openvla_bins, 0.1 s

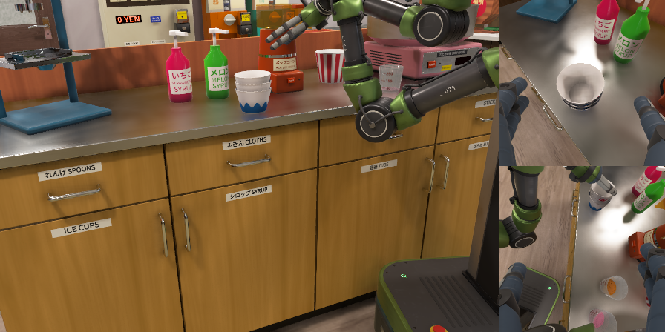R 400 -499 1243, -61 78 15, -49 -52 69, 126, tips 0 -75 146, 12 74 147, -12 74 147. L 89 -351 1234, -74 49 46, 37 -28 89, 123, tips 0 71 146, 12 -70 147, -12 -70 147. Camera 1184, -4 -93 -37

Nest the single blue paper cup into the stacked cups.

128 128 128 128 128 128 255 128 128 128 128 128 128 128 128 128 128 128 128 128 128 128 249 128 128 128 128 128 128 128 128 128
